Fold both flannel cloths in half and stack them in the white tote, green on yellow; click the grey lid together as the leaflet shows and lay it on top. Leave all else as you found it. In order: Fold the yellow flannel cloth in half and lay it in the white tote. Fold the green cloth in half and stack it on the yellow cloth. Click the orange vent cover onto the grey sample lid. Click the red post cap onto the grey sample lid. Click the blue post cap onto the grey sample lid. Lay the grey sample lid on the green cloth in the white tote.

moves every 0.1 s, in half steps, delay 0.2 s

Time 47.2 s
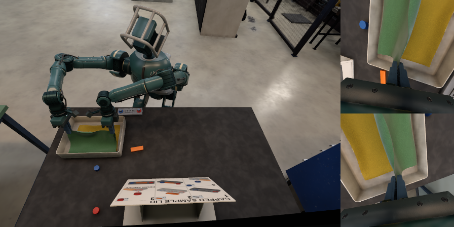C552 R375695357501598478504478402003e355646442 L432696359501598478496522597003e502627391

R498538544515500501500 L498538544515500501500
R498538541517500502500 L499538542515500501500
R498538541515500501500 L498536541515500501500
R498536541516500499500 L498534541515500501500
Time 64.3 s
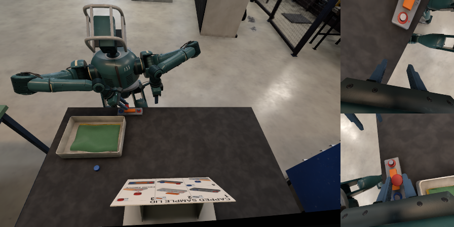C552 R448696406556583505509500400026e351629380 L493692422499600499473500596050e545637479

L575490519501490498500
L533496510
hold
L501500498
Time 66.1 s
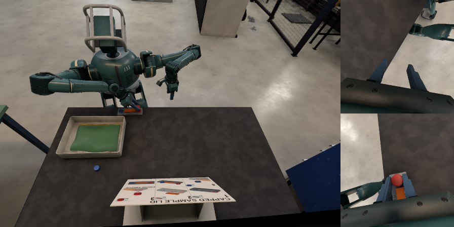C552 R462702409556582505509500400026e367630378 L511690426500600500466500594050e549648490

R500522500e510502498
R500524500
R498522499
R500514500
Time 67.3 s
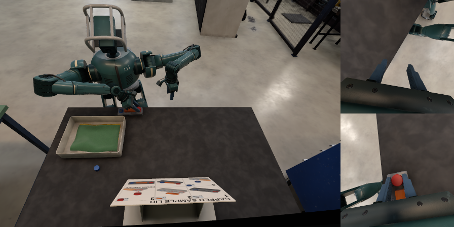C552 R462705409557582505509500400026e369630377 L511690426500600500466500594050e549648490

hold
hold
R498506499
R498512499
R499510502
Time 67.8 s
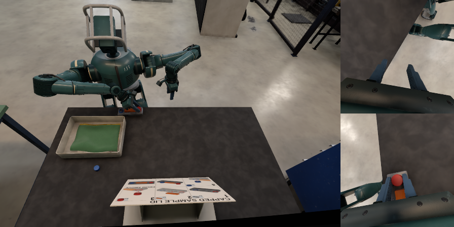C552 R462705409557582505509500400026e369631377 L511690426500600500466500594050e549648490

hold
hold
hold
R500500500502500501524
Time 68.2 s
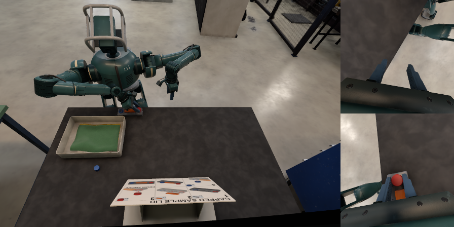C552 R462707409556582505509500400026e369631377 L511690426500600500466500594050e549648490

hold
hold
hold
hold
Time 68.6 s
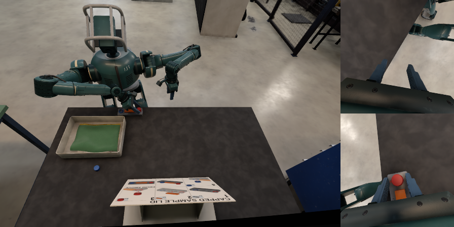C552 R462707409556583505509500400050e369631377 L511690426500600500466500594050e549648490

hold
R498484499
R499456497e482476514
R495438484499502502500e468478515
R485436463499500506500
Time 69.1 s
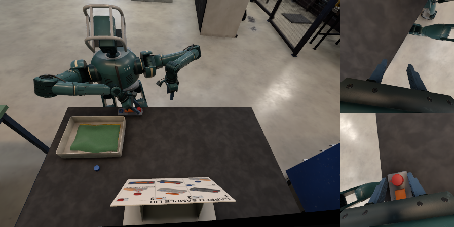C552 R462704409556583505509501400050e367629378 L511690426500600500466500594050e549648490

R473452438499500511500
R463478417499500515500
R457496407498500517500
R457502407498500517500
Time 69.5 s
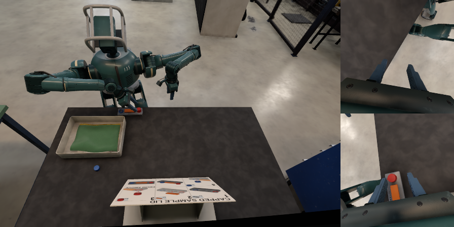C552 R457692399551586504508500400050e356631378 L511690426500600500466500594050e549648490

R457502405497500519500
R456502405497500519500
R456502405498500517500e487508498
R456502405498500517500
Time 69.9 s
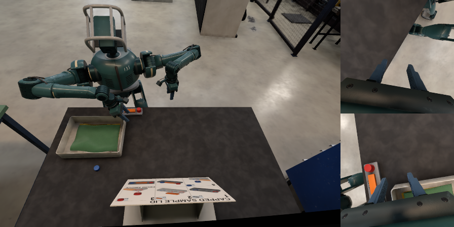C552 R447693378539592504508500400050e350636376 L511690426500600500466500594050e549648490

R456500405496500518500
R456500405496500518500
R458500404498500517500
R458500404498500517500
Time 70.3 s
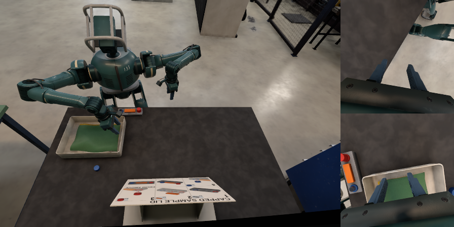C552 R436693356526596502509500400050e350638375 L511690426500600500466500594050e549648490

R457500405496500518500
R456500405496500518500
R458506404496502518500
R457516405497502516500
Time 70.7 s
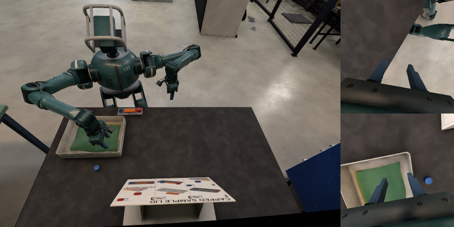C552 R426693336513599502509501400050e356641373 L511690426500600500466500594050e549648490

R464532420497500514500e546518489
R475546443496500512500
R487540467496500507500
R495522487
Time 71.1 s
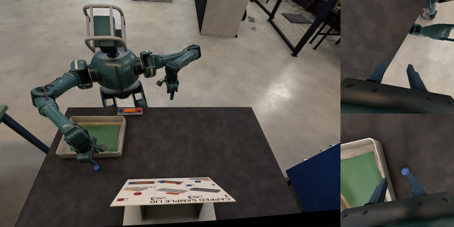C552 R417698317502600501508501400050e365645370 L511690426500600500466500594050e549648490

hold
hold
hold
R499522497
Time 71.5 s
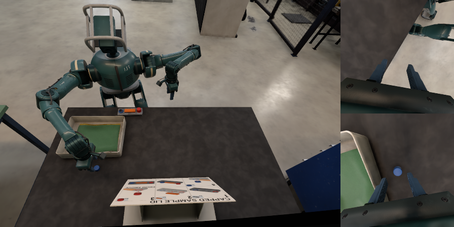C552 R416703314500600500508500400050e365647370 L511690426500600500466500594050e549648490

R499542497
R499548497
R500540500
R500536500
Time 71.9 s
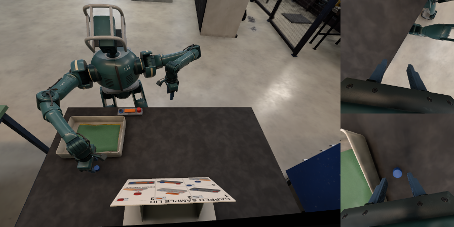C552 R416709314500600500508500400050e365650369 L511690426500600500466500594050e549648490

R500530500
R500518500
hold
hold
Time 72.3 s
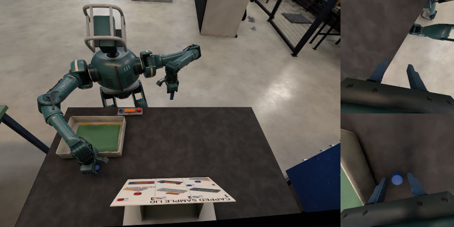C552 R416716314500600500508500400050e365653368 L511690426500600500466500594050e549648490

R500500500500500500460
R500500500500500500460
R500500500500500500460
R500500500500500500460
R500500500500500500467
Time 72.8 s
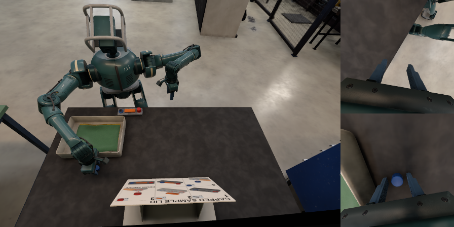C552 R416716314500600500508500400037e365653368 L511690426500600500466500594050e549648490

hold
R500494500
R500468500
R500440500
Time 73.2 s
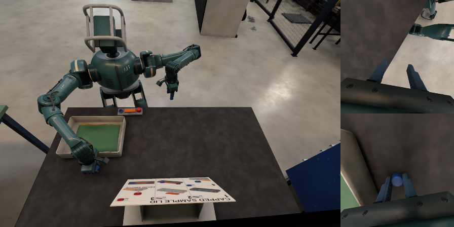C552 R416716314500600500508500400027e365652368 L511690426500600500466500594050e549648490

R502424505
R504422515
R507432539
R509448567
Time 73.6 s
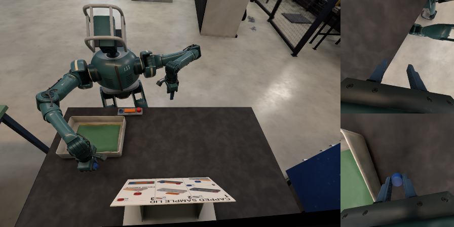C552 R416703315500600500508500400027e364646370 L511690426500600500466500594050e549648490

R511472586e460462518
R514492598e460468518
R515502601e465478516
R515502601e473482514
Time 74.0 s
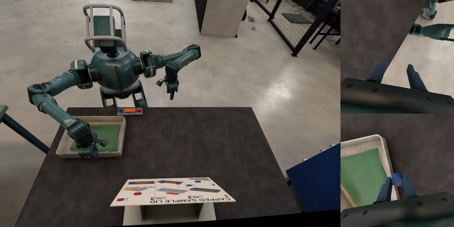C552 R419693330500600499508499400027e356638374 L511690426500600500466500594050e549648490

R515502601e480482513
R516502604e488480512
R516502604e494480513
R515500601
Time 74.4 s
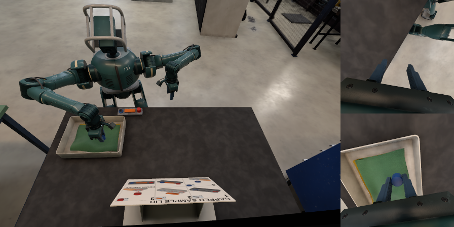C552 R422693352500600499508499400027e351633377 L511690426500600500466500594050e549648490

R516502599
R516502599502500501500
R517502602
R516500599e527472513
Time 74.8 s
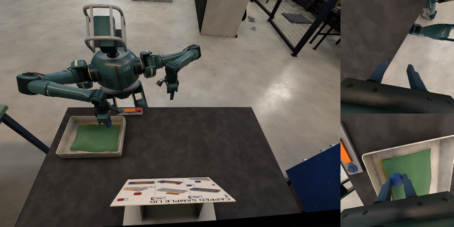C552 R426693375500600499508499400027e352629380 L511690426500600500466500594050e549648490

R516506599e532470516
R516514595e538474514
R511526577
R507534553
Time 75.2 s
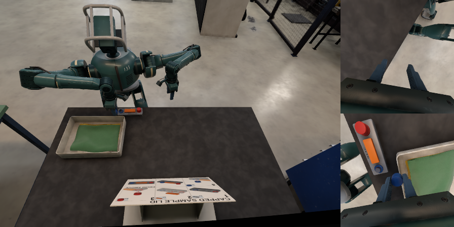C552 R430694397500600499509499400027e359623383 L511690427500600500466500594050e549648490

R505524527
hold
R500500500
R500500500
